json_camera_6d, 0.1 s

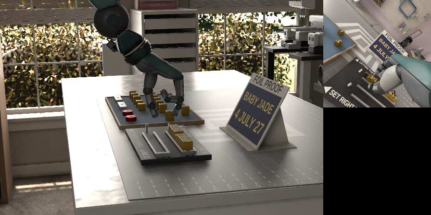R 8 7 1212, 2 98 21, 98 -6 18, 17, tips 15 24 125, 15 70 125, 7 44 74. Base. Camera 348, -2 -98 -22
{"arm": {"position": [0.008, 0.007, 1.212], "rotation": [-0.191, -0.206, 0.960, 0.981, -0.062, 0.182], "gripper": 0.017, "thumb": [0.015, 0.024, 0.125], "index": [0.015, 0.070, 0.125], "middle": [0.007, 0.044, 0.074]}, "base": [0.000, 0.000, 0.000]}

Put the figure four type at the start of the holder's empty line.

{"arm": {"position": [0.000, 0.006, 1.211], "rotation": [-0.190, -0.205, 0.960, 0.982, -0.060, 0.182], "gripper": 0.017, "thumb": [0.015, 0.024, 0.125], "index": [0.015, 0.070, 0.125], "middle": [0.007, 0.043, 0.074]}, "base": [0.000, 0.000, 0.000]}
